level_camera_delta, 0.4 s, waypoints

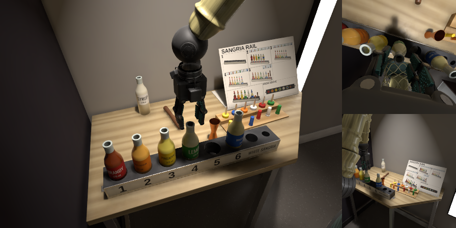R 33 398 484, -1 100 0, 96 1 27, 52. Camera 623, -4 61 79, 100 6 0

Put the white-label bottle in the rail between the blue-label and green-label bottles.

R462457562500500500503
